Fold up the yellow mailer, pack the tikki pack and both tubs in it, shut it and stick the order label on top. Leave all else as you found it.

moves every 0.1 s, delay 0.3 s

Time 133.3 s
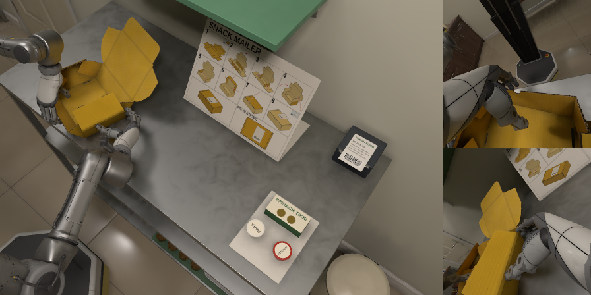C558 R413740429434520572575517564093t510497634i525605636m507605635r489606631e393717294 L365742443506598519527480594080t511497634i525401636m506401635r489400631e287678459

R527496479498496502500t499494499i500506499m500507500r500507500 L498464504501484501500t499509500i500492500m500492500r500490500
R532496487496493504500 L501481511501471503500t498510499i500493500m500490499r500490500
R536496496493490505500 L502491516501464503500t499507499i500493500m500492500r500493500
R537496503492488505500 L502496518501463502500m500495500
R536495505492488505500i500501500 L501498517501463502500
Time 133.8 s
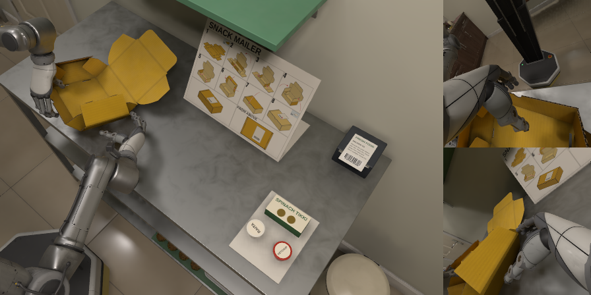C558 R420739422432521570573519566103t509491633i525609635m507611635r489612631e401713289 L364730443504598521517479596092t510503634i525395636m507396636r489394631e285673462

R536495504492488506500 L500498516501463503500
R536495503492488506500 L499500511501463502500
R533495503492488505500 L497504506500463502500
R520496502 L495506503500463502500
R506497501498498500500 L494508501500463502500
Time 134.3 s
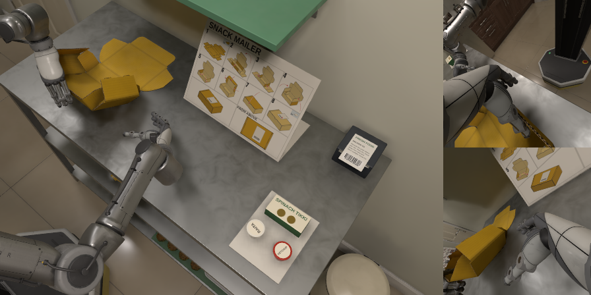C558 R439737422417520552556535575104t509490633i525613635m507613635r489613631e422700301 L365727452484597518453477585104t509510633i525389635m507387635r489387631e278675462

L493508499500463502500
L492508499499463502500
L493508500499463502500
L494510501500465503500
L495516500500472502500
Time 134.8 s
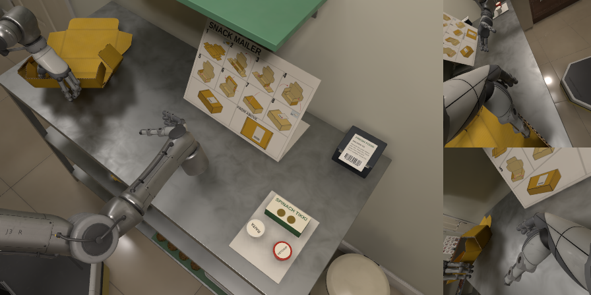C558 R448736422411519541545543578104t509490633i525613635m507613635r489613631e429693313 L363731454472596501410473535104t509510633i525389635m507387635r489387631e269682459

L496520499500480501500
R498499499 L497513499500490501500
L498504499
hold
hold
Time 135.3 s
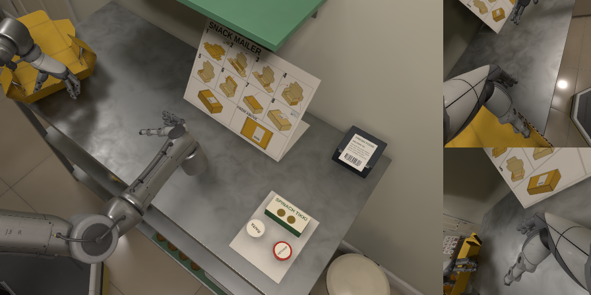C558 R448736422411519541545543578104t509490633i525613635m507613635r489613631e429693314 L361738454473595483406470482104t509510633i525389635m507387635r489387631e263692451

hold
hold
R499498499 L497499499
L496499499
hold
hold
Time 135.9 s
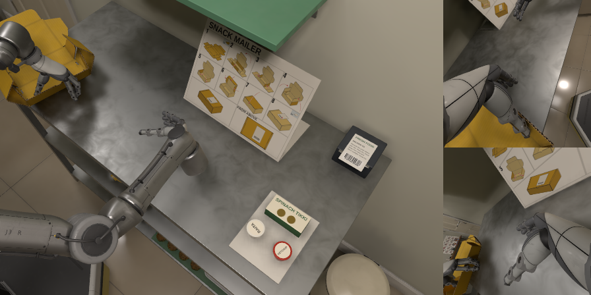C558 R448736422411519541545543578104t509490633i525613635m507613635r489613631e429693313 L361739453472595483407469480104t509510633i525389635m507387635r489387631e263692451

L498500496501507500500t500498501i500499500m500501500r500501500
L497500492502515500500t500494502i500501500r500503500
R499498499 L497499490502519501500t500487503i500505501m500503500r500503500
L497499489502519501500t500481503i499509502m500505500r500504500
L497499490502519501500t500502499i500501500m500502500
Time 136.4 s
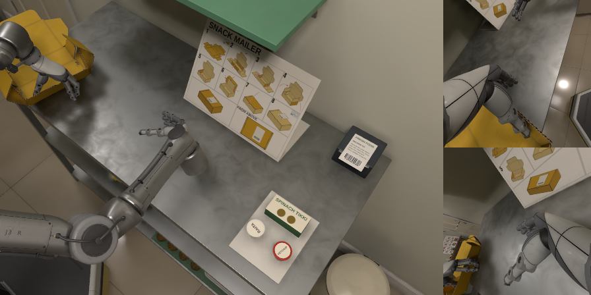C558 R448736422411519541545543578104t509490633i525613635m507613635r489613631e429693313 L360739453472595484406469484104t509510633i525389635m507387635r489387631e263692451

L496500490502519501500t499506498i500500499m500504500r500503500
L495500491502519500500t499507498i500500499m500504500r500504500
L494502491502518499500t499498500i500501500m500502500r500505500
L493503492502518499500t500485501i500507501m500504500r500505500
L493504492502519499500t500500499i500501500m500503500r500502500
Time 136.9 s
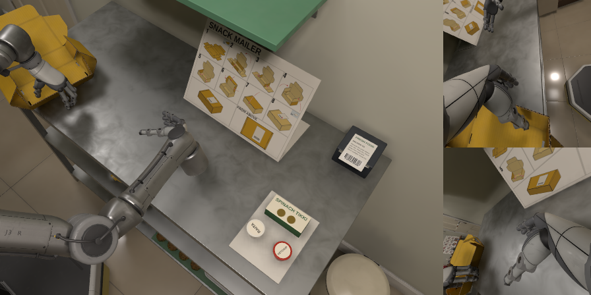C558 R448736422411519541545543578104t509490633i525613635m507613635r489613631e429693313 L358739448467594500407468516092t510502635i525394636m507392635r489392631e264688454

L493504493502519499500t500501499i500502499m500505500r500504500
L493505493502518499500t500502499i500502499m500506500r500506500
L493506495501518499500t501495500i500506500m500508500
L492509497500519500500t501491500i500508500m500510500r500506500
L492511499500519501500t502490500i500510500m500510500r500507500
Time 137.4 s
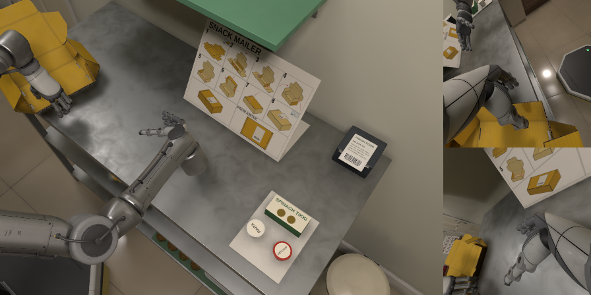C558 R448736422411519541545543578104t509490633i525613635m507613635r489613631e429693313 L355742445471595515418468547084t511498634i525398636m506398635r489398631e263686456

L492511501501517502500t502491500i500510500m500511500r500509500
L494506504501510501500t502491500i500511500m500511500r500510500
L495500504501503501500t502490500i500511500m500510500r500511500
L496497504t502491500i500507500m500505500r500511500
L496497504501500501500t501491500i500505500m500505500r500505500
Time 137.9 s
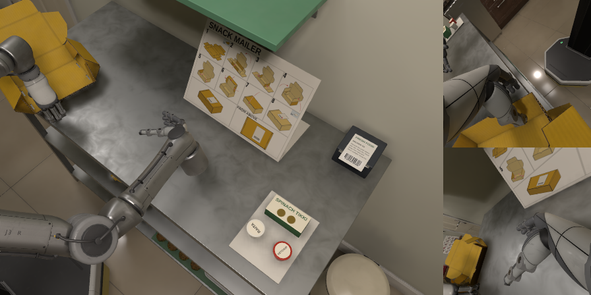C558 R448736422411519541545543578104t509490633i525613635m507613635r489613631e429693313 L352746444478594525436467570062t512489634i524409636m506411635r489408631e264683458

L496498505t500497500i500506500m500505500r500504500
L496498504t501497500i500506500m500505500r500505500
L497497504501500500500t501496500i500506500m500505500
L497497504501500501500i500504500m500504500r500505500
Lt501496500
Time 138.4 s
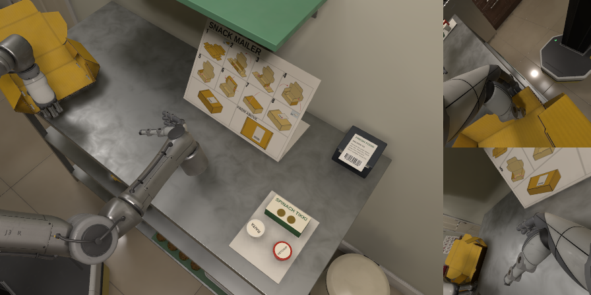C558 R448736422411519541545543578104t509490633i525613635m507613635r489613631e429693313 L350747447477593528441464573034t514474634i524424636m506425635r489423631e263681459

Lt500494499i500505499m500502499
Lt501490497i500507498m500503499
Lt500499500i500503500m500503500r500503500
Lt500499501i500503501m500504501r500505500
Lm500504501r500505500
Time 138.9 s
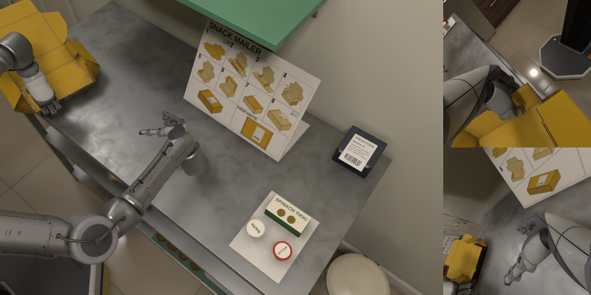C558 R448736422411519541545543578104t509490633i525613635m507613635r489613631e429693313 L349746448476593529442463572022t515469634i524431635m506430635r489430631e263680460

Lt500497501i500505500m500505500r500505500
Lt501496500i500506499m500506499r500505500
Lt501495500i500506500m500506500r500505500
Lt501495500i500505500m500505500r500505500
Lt501496500i500504500m500505500r500505500
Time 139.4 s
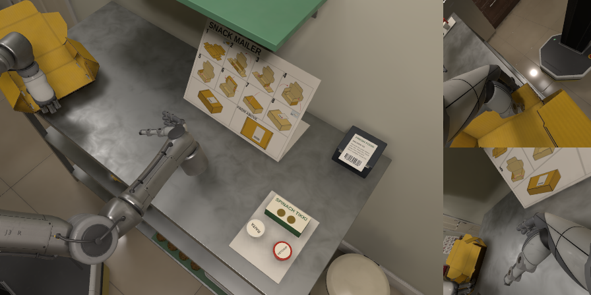C558 R448736422411519541545543578104t509490633i525613635m507613635r489613631e429693313 L349746448476593529442463572011t516464634i525437636m506437636r489435631e263680460

Lt500499499i500502499m500501499r500505500
Lt501487495i499507497m500503498r500507500
Lt503475490i497512495m500506497r500504498
Lt504469486i497516493m500508496r500506497
Lt503470486r500507497
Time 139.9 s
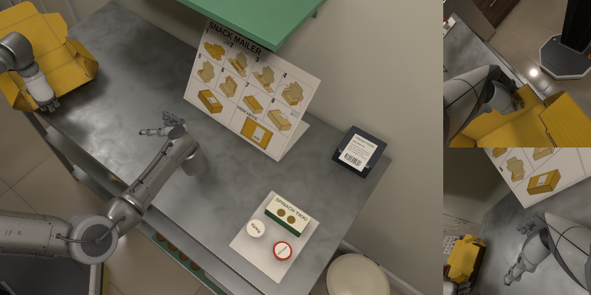C558 R448736422411519541545543578104t509490633i525613635m507613635r489613631e429693313 L349746448476593529442463572001t517460635i525443636m506443636r489442632e263680460

Lt503470487m499508496r500506497
Lt503470486
Lt504470486
Lt504470486i491515493m499506497r500505498
L498499496500503500500t504470486
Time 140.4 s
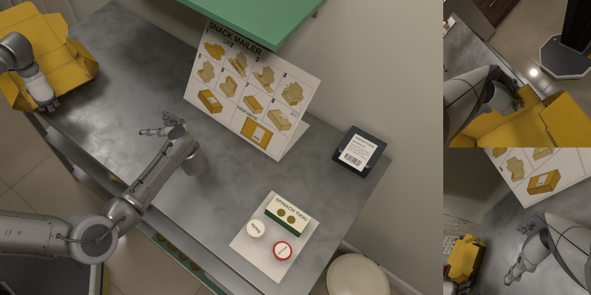C558 R448736422411519541545543578104t509490633i525613635m507613635r489613631e429693313 L349746448476593529442463572000t517459634i530446635m507445635r489444632e263680460

L497499489500509500500t504470486i491516492
L497499484500513500500t504470486
L498500483500514500500t504470486
L498500485500514499500t504470486r500506497
L498499485500515499500t504471486
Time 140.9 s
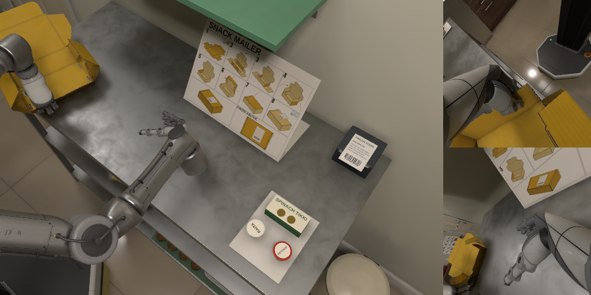C558 R448736422411519541545543578104t509490633i525613635m507613635r489613631e429693313 L349746446479593531448463577000t517458634i526445635m506444635r488444632e263680460

L497499486500515500500t504471486
L498499487500514500500t504471486
L498500488499514500500t504471487
L498500489499514500500t504471487
R496489492499500500500 L498500490500514500500t503471487
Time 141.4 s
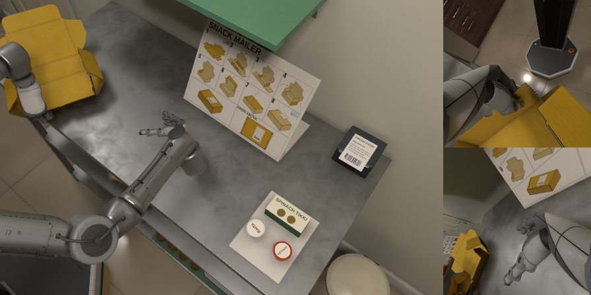C558 R448736422411519541545543578104t509490633i525613635m507613635r489613631e429693313 L348746438488593536471462588000t517458634i524444635m506445635r488445631e265680460

R492472479498500501500 L499500490500514500500t503471486
R488459470497499500500 L499499490500514499500t503471486
R484455467497498498500 L499499490500514499500t503471486r501505498
R480463472497493491500 L500499492500514500500t503471487
R477475481499487483500 L501500494500514500500t503471487
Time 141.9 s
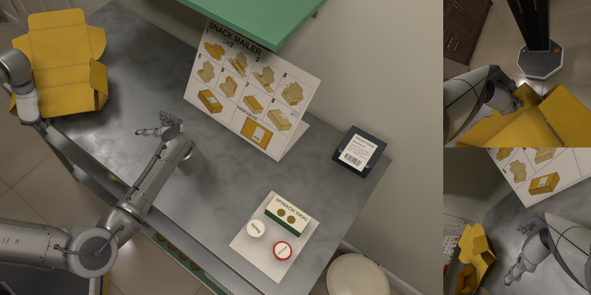C558 R446729416411520541545545577104t509490633i525613635m507613635r489613631e430692306 L349746433497593537495463593000t517458634i524444636m506445635r488445631e269679461

R475484488500483477500 L502501496500514500500t503471487
R473487491501481475500 L502501497499514500500t503471487
R473488491501481475500 L501501495499515500500t503471487
R472488490501482475500 L502500495500515499500t503471487
R471488489500482474500 L504500496500514499500t502471487
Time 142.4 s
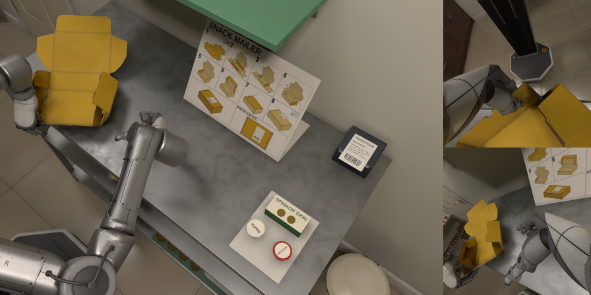C558 R435715404414546523542535584104t509490633i525613635m507613635r489613631e435683288 L350746429507593537519462591000t517458634i524444636m506445635r489445631e274677462

R471489489500482474500 L504501497500514500500t502471487e511500498
R467492494499483476500 L505501498500514500500t502471487
R458496502497486478500 L506501498500514499500t502472487r500505497
R451499510495491480500 L506501498499513499500t502472487
R447503517493496484500 L504501499499510500500t502472487
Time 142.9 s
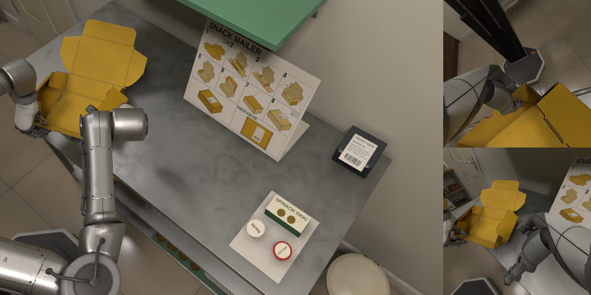C558 R421711398443582498524519595104t509490633i525613635m507613635r489613631e440675286 L352747427517593533543463582000t517458634i524444636m506445635r489446631e279676462

R446506522492500487500 L502500499500507500500t502472487
R446507523492501488500 Lt502472487
R451514520494500489500 Lt502472487
R461527516495500491500 Lt502472487
R475537509497500494500 Lt502472487
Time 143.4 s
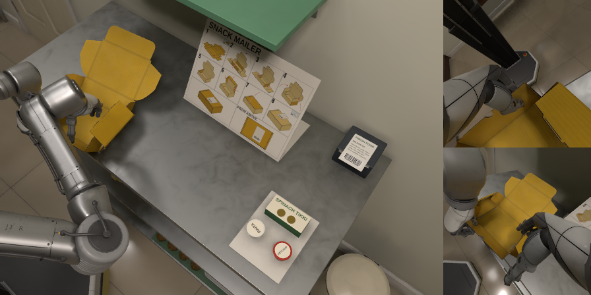C558 R399713404470594484520523595104t509490633i525613635m507613635r489613631e439680306 L356748426523593530557463573000t517458634i524444636m506445635r489445631e284675461

R489540503 Lt502472487
R498532499500500500500 Lt501472487
R500515498 Lt501472487
R500504498 Lt501472487
Lt501472487
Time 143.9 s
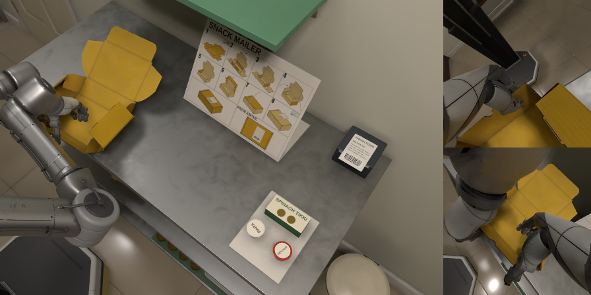C558 R382730411483596476524528593104t509490633i525613635m507613635r489613631e429690324 L355748426523593530558463573000t517458634i524444636m506444635r489445631e285675461

Lt501472487
Lt501472487
Lt501472487
R501499499 Lt501472487m500506497
Lt501472487
Lt501472487
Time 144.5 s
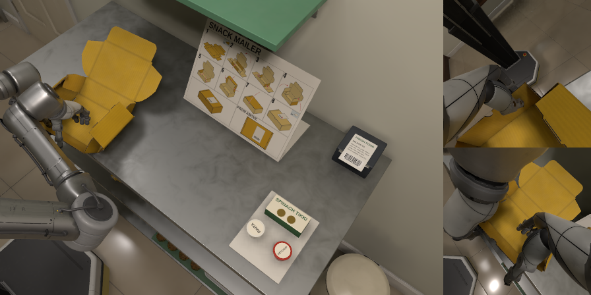C558 R383733411483596476524528593104t509490633i525613635m507613635r489613631e428692322 L355748426523593530558463573000t517458634i524444636m506444635r489445631e284675461

Lt501472487
Lt500472487
R499502500500499500500 Lt500472487
R501515504500494500500 Lt500472487
R503528507501490500500 Lt500472487
R503534506501492500500 Lt500472487
R501533502 Lt500472487
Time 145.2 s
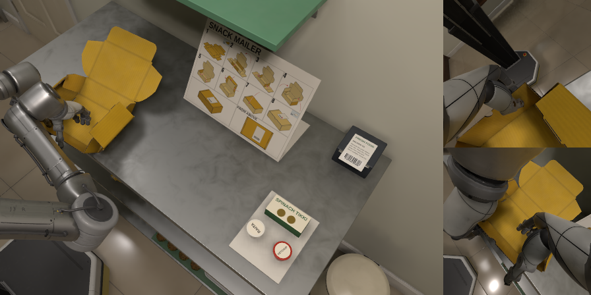C558 R383734411483596476523528593104t509490633i525613635m507613635r489613631e428692322 L356748426523593530558463573000t517458634i524444636m507444635r489445631e284675461

R499525499 Lt500472487
R499516499 Lt500478491i498514494m500505498r500504498
R499511498500500500500 Lt500493497i499505498m500502499r500501499
Rm500504501 Lt500501500i499500500m500499500r500499500
Rm500505501 Li499499500
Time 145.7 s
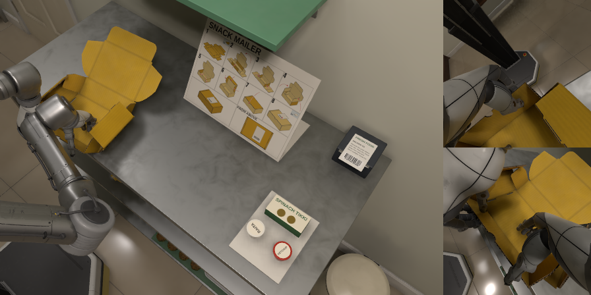C558 R384748414485596476514526596104t509490633i525613635m506610635r489613631e425695321 L356748426523593530558463573000t517458634i524444636m507444635r489445631e284675461

Rm500506501 Li500499500m500499500r500499500
Rm500507501 Lt500500499i500499500m500499500r500499500
Rm499508501 Lt500502500i500497500m500497500r500497500
Rm499509501 Lt499506500i500492500m500492500r500492500
Rt500501500m499510502 Lt498509500i500489500m500489500r500489500
Lt498510500i500489500m500488500r500489500
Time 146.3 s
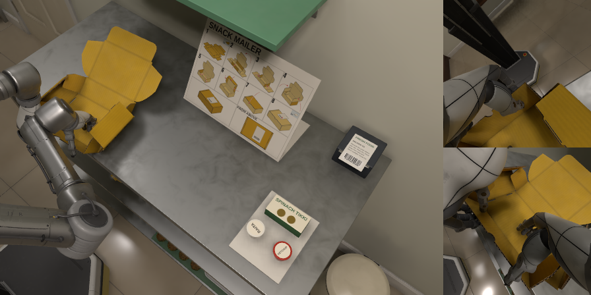C558 R384749414487597479514523596104t509489633i525613635m507609634r489613631e424696320 L355748426523593529558463573002t517460634i524442636m507443635r489443631e284675461

Rm500511501 Lt499509500i501491499m500490500r500490500
Rm500512500 Lt499505500r500492500
Rm500513500 Lt500502500
Rm499514500 Lr500498500
Rm499515499 L499496499t500501500i500498500m500498500r500498500
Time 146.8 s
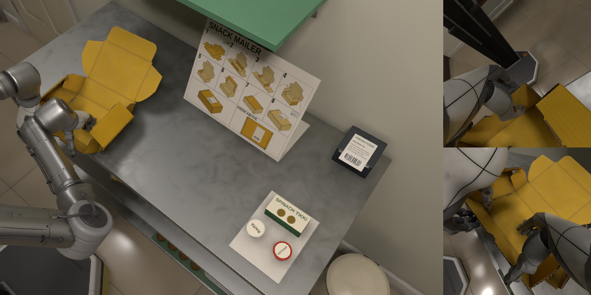C558 R384748414487597479514523596104t509490633i525613635m506609636r489613631e424696319 L355748426523593529558463573027t515472634i524428636m507428635r489429631e284675461

R499509497 L494478493500499500500t499504500i500495500m500495500r500495500
Rm500516498 L488459488499496500500t499508500i500492500m500492500r500492500
Rm500517498 L487455492497486501500t498510500i500490500m500490500r500490500
L489461500495475502500t498511500i500489500m500489500r500490500
Rm499517498 L491468507493468502500t498511500i500489500m500489500r500490500
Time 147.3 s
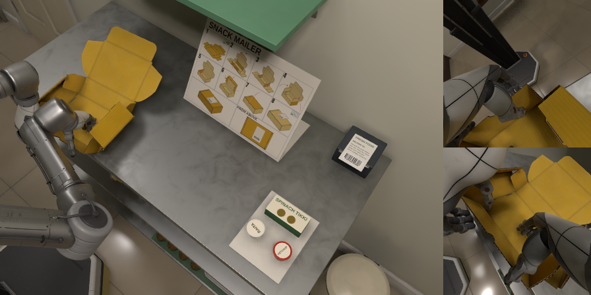C558 R384748414487597479514522596104t509490633i525613635m506609636r489613631e424696319 L354744425523593530557463573035t514475634i525423635m507423635r488422631e284673462

Rm499518498 L492473511493466501500t498511500i500489501m500490500r500489500
L492475512493466502500t498511500i500490501m500490500r500489500
Rm499519497 L492476512492466502500t498511500i500490500m499489500r500489500
L493479515491466502500t498510500i500490500m499489500r500490500
Rm500520497 L494484518490467503500t498510500i500491500m500489500r500491500
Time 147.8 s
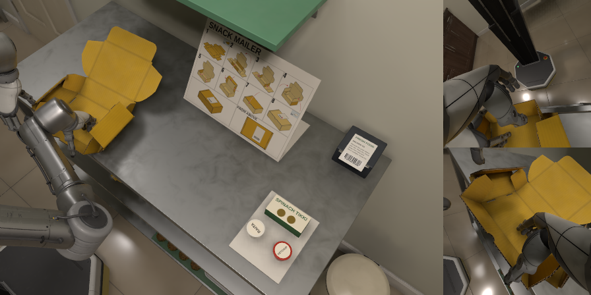C558 R384748414487597479515523596104t509490633i525613635m506610636r489613631e424696319 L348724425508595529520470593069t512492634i525406635m507406635r488406632e273667467

L494490523489467503500t499508499i500492499m500492500r500492500
Rm500521496 L494495526487468504500
L494496527487468504500
Rm500522496 L494496527487468503500
L494497526487469503500
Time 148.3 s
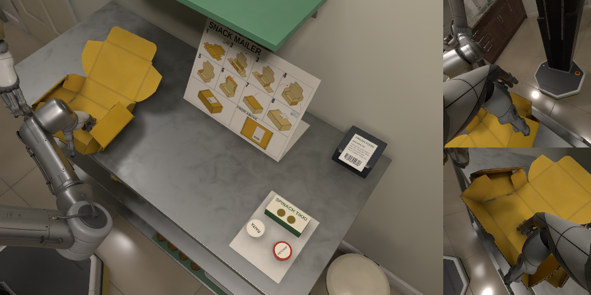C558 R384748414487597479515523596104t509490633i525613635m506610636r489613631e424696319 L344714433490599511461486591103t509509633i525389635m506389636r488389632e257663468

Rm500523496 L494497526487469503500
L493497527487469504500
Rm500523495 L493497526487469504500
L493498525487469503500
Rm500524495 L493498526487469503500
